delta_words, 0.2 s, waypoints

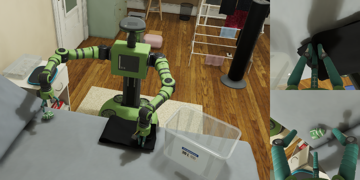R -507 1098 1281, 0 100 0, -35 0 -94, 102. L 115 1170 1058, -1 100 -9, -98 0 18, 18. Camera 1222, 4 58 81, 100 -6 0

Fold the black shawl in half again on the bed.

R right 0 L up 1 ccw 1 close 1
